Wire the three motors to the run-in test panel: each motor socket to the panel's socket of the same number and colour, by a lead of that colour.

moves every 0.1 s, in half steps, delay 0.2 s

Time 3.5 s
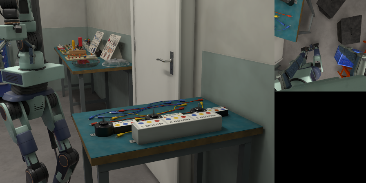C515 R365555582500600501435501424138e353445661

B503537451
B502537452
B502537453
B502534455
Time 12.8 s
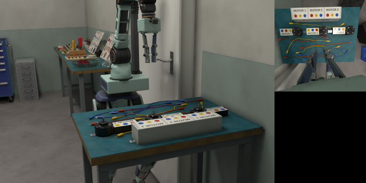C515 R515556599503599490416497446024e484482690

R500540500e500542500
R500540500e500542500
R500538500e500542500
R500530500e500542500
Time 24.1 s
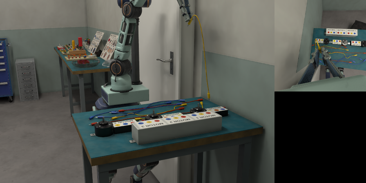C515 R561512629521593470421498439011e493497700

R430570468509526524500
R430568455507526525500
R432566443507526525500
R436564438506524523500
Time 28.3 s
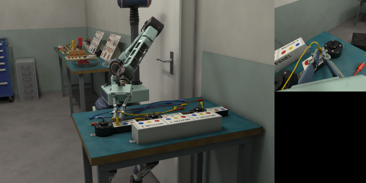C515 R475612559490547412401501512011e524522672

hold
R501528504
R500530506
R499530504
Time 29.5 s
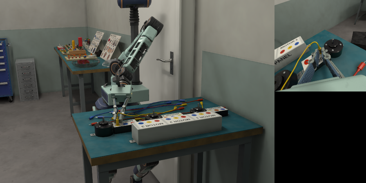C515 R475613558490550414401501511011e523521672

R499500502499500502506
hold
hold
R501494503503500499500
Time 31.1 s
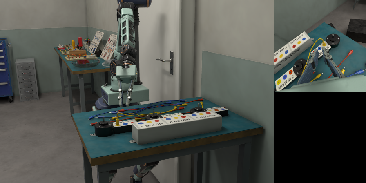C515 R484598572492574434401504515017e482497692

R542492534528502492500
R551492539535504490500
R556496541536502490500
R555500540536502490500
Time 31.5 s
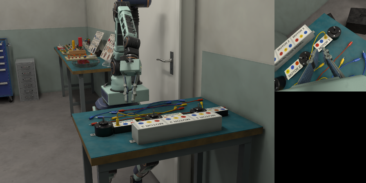C515 R492595579496586450402506518017e479496693

R555504540536504490500
R553506538536504490500
R555508538538502491500
R553510538536502490500
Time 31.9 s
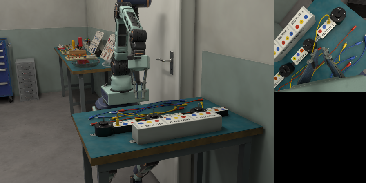C515 R504595588502597475403507522017e482498687

R554512536536504490500
R552512535536504490500
R551516537536504490500
R549518536536504490500
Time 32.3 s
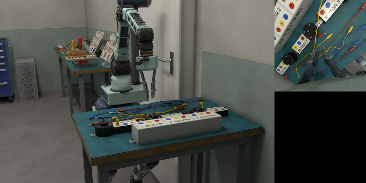C515 R516597596508600502404507526017e486503676

R551520537536502490500
R549522536536502490500
R549526536536504490500
R548528536535504490500
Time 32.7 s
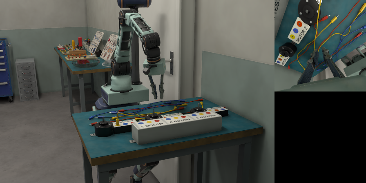C515 R526600604514596526405507529017e488508668

R544530533535504490500
R535528528530502491500
R525522520521502494500
R515512513512502495500
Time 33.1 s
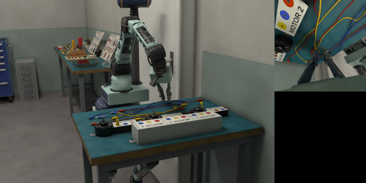C515 R537607612522583551406505533017e492519654

hold
hold
R500500500500500500500
hold
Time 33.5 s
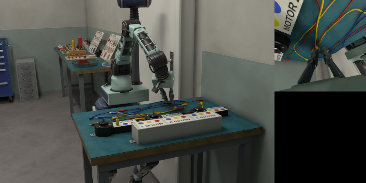C515 R538608613524580555406505534017e492521652

R502502501502500501503
R507504504506500500500
R512512508511502497500
R520520510521502494500
R524528516528504492500
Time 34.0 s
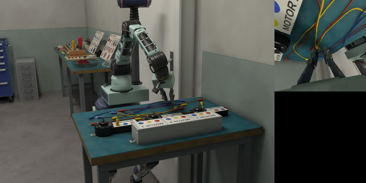C515 R539609614524579557406504534020e493522651

R526536517530504492500
R522536517525504493500
R519534514518502495500
R511526512511502497500
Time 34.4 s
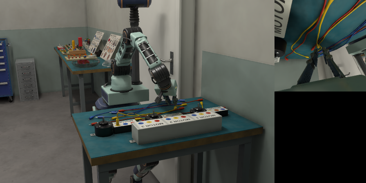C515 R544614617529566570407502537020e494532643

R506518508
R503510505
R501504503500500500500
hold
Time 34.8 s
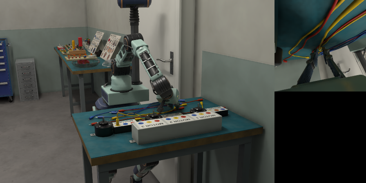C515 R546621619531558575408500538020e495538639

R500500500500500500480
hold
hold
hold
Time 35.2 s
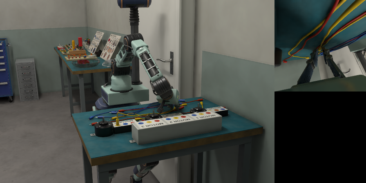C515 R547621619531558575408500538014e495538639

hold
hold
hold
hold
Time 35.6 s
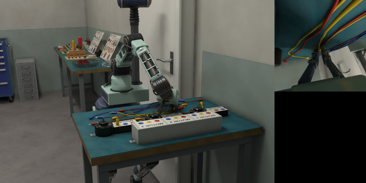C515 R547621619532558575408500538011e495538639

hold
R499488496496498499500
R496472492491498501500
R492448487482496503500
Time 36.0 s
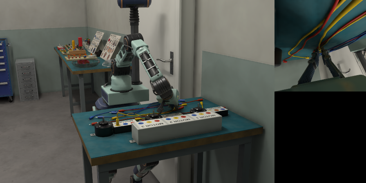C515 R547621619531558575408500538011e495538639

R489432480474492502500
R487424473467490504500
R485422468465490506500
R481426461463492505500
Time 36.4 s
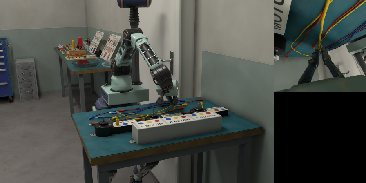C515 R545609616528569567406505534011e494527647

R476434455463492503500
R472442447465490504500
R470448440465490506500
R469458438463490505500
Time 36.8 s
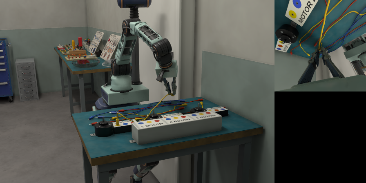C515 R541595608522584549404509527011e493519654

R468468435463490505500
R465474430463490505500
R466482429463492503500
R463488430463492503500
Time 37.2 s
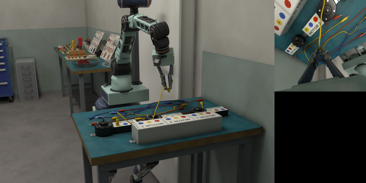C515 R533585593515596523402512515011e491513660

R462492427463490505500
R462496425463490505500
R464500426461490505500
R464500428461490505500
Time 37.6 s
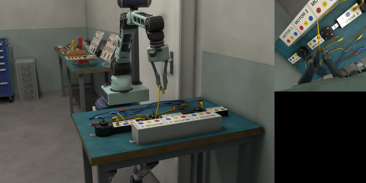C515 R525583577512599497401512505011e489510664

R464504428463492505500
R462510425463492505500
R464518428463490505500
R466528433461490503500
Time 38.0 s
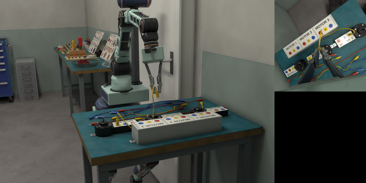C515 R519583563510596474400509497011e487508666

R470538436463490503500
R476544451470492503500
R483548466476496503500
R493538483485498502500
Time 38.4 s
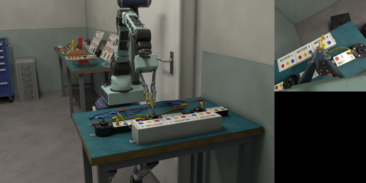C515 R510590546510584447401503487011e484507667

R498526493
hold
R500506500
hold
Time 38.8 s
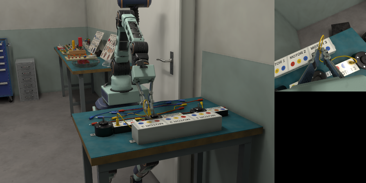C515 R508597543510579440401501485011e485508665

hold
R508506500503500511500
R515510500504500522500
R515512500503500518500
R504510501
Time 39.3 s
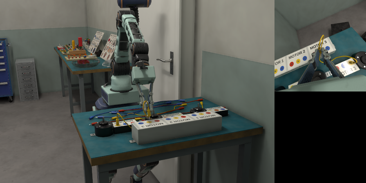C515 R509598543508580440401498485011e486509665

R494508500
R489504501
R476500503
R465498504
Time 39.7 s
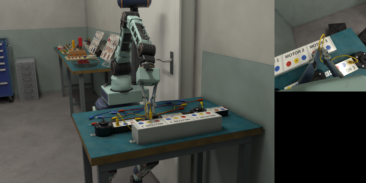C515 R510600543501581441402491485011e491510664

R470498503
R485500502
R500494500
R511488499
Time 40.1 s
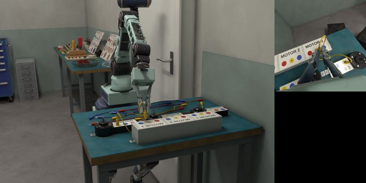C515 R504600544502581441402491485011e487509665

R521488498
R528492496
R520498498
hold
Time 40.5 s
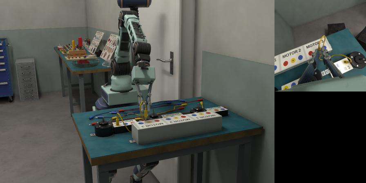C515 R507598543502581442402491485011e489509665

R498500499
hold
hold
R499504502
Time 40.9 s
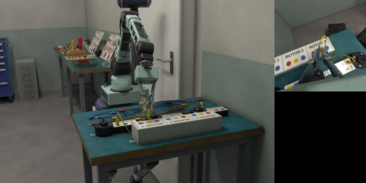C515 R509598543502581441402491485011e490509665

R499508502
R500512500
R500514500
R500514500
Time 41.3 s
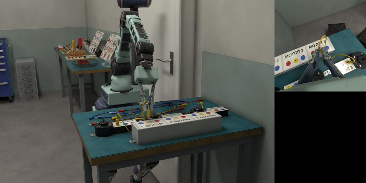C515 R509599543502581441402491485011e490510665

R500514500498500499500
R500512500501500490500
R497512501504500480500
R498514499505500485500
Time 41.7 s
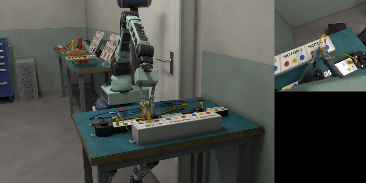C515 R509602543502580441401492485011e489510664

R500518500
R502524501
R501530503
R501532503
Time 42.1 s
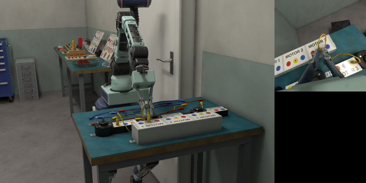C515 R508603543509580441401501485011e485510663

R501532504
R500528506
R500526508508500500500
R500526506
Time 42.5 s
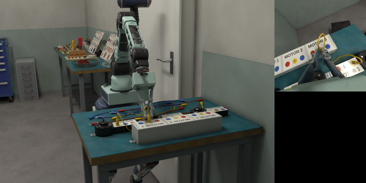C515 R508604543509579440401500485011e486510663

R501524504
R501510503
R499498502
R499496502
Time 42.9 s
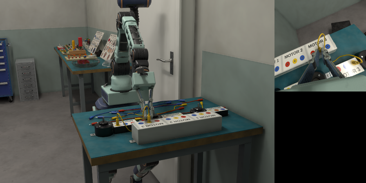C515 R508604543510580441401501485011e485510662

hold
R501496504
hold
R501496504502500501511
hold
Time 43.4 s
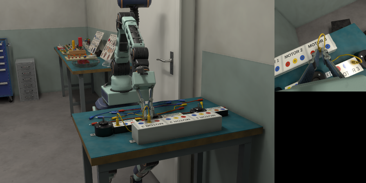C515 R508604543509581443401501485011e485511662

hold
hold
R500498500
R501484504
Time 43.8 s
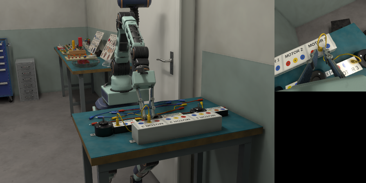C515 R508603543509582443401501485022e485510662

R505468512504502499500
R517446526512506495500
R530432539519512493500
R547432550526516491500
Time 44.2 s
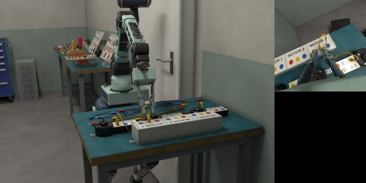C515 R510597546509584447401503487022e485509665

R564446556531518489500
R576464557533518487500
R584478560535518488500
R588492559535518488500
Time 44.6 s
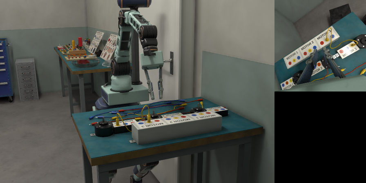C515 R521585556510592461401511499022e488508667

R589500557533518487500
R591506558533518487500
R592508556533518487500
R592508554533518487500
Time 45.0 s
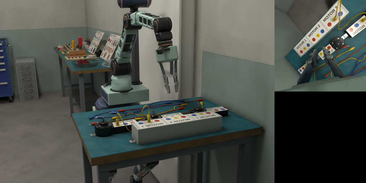C515 R542583571516598486403518518022e496514662

R590510553533518487500
R588512555533518487500
R588514555533516487500
R586518554533516487500
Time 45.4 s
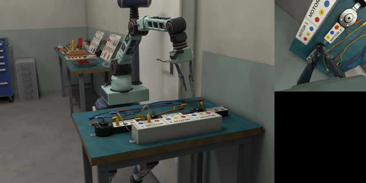C515 R562585583524597508409519536022e503522655

R586524554533518487500
R586532554533518487500
R582538553531518487500
R577548549531518487500
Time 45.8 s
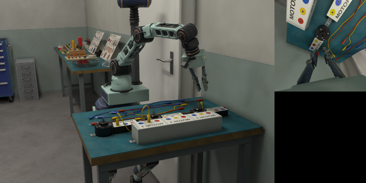C515 R578589593533591526415516550022e508529651

R572554550533518487500
R564560543531516489500
R551558537526514489500
R536544526519512491500
